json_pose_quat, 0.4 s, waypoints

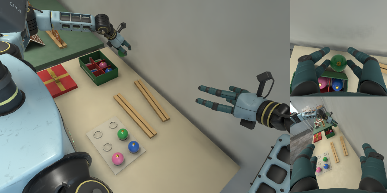R 521 -197 355, 14 88 -46, 91 -29 -30, 112, tips 19 -66 131, 19 66 131, -19 66 131, -19 -66 131. L 599 404 140, 56 7 -83, 12 -99 0, 41, tips 19 29 131, 19 -29 131, -19 -29 131, -19 29 131. Base. Camera 103 -323 743, 46 48 -75, 77 -63 7
{"right": {"position": [0.521, -0.197, 0.355], "rotation": [0.402, -0.732, -0.437, -0.333], "gripper": 0.112, "thumb": [0.019, -0.066, 0.131], "index": [0.019, 0.066, 0.131], "middle": [-0.019, 0.066, 0.131], "ring": [-0.019, -0.066, 0.131]}, "left": {"position": [0.599, 0.404, 0.140], "rotation": [0.016, -0.954, -0.059, -0.293], "gripper": 0.041, "thumb": [0.019, 0.029, 0.131], "index": [0.019, -0.029, 0.131], "middle": [-0.019, -0.029, 0.131], "ring": [-0.019, 0.029, 0.131]}, "base": [0.000, 0.000, 0.000]}

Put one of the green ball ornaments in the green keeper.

{"right": {"position": [0.520, -0.197, 0.355]}, "left": {"position": [0.551, 0.482, 0.140], "rotation": [0.089, -0.911, -0.289, -0.281], "gripper": 0.042, "middle": [-0.019, -0.022, 0.130], "ring": [-0.019, 0.021, 0.130]}}
